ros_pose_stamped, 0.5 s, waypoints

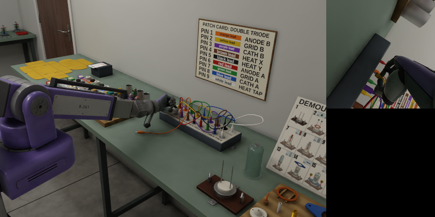R 789 -38 74, 63 -76 -17, 77 64 -1, 0, tips 18 37 104, 19 59 104, 7 33 74, -8 30 67, -17 31 60. Base. Camera -299 -803 708, 70 56 -43, 63 -78 1
pose: {position: {x: 0.7886, y: -0.0383, z: 0.0736}, orientation: {x: 0.322, y: 0.695, z: -0.275, w: 0.581}}
gripper: {position: 0.0000}
thumb: {thumb_x: 0.0181, thumb_y: 0.0372, thumb_z: 0.1037}
index: {index_x: 0.0190, index_y: 0.0590, index_z: 0.1040}
middle: {middle_x: 0.0068, middle_y: 0.0331, middle_z: 0.0744}
ring: {ring_x: -0.0080, ring_y: 0.0298, ring_z: 0.0674}
little: {little_x: -0.0173, little_y: 0.0308, little_z: 0.0601}
base: {forward: 0.0000, left: 0.0000, turn_left: 0.000}

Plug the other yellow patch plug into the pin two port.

pose: {position: {x: 0.7883, y: -0.0383, z: 0.0710}, orientation: {x: 0.323, y: 0.694, z: -0.275, w: 0.581}}
thumb: {thumb_x: 0.0181, thumb_y: 0.0405, thumb_z: 0.1021}
index: {index_x: 0.0198, index_y: 0.0549, index_z: 0.1015}
middle: {middle_x: 0.0068, middle_y: 0.0329, middle_z: 0.0746}
ring: {ring_x: -0.0083, ring_y: 0.0298, ring_z: 0.0661}
little: {little_x: -0.0164, little_y: 0.0315, little_z: 0.0613}
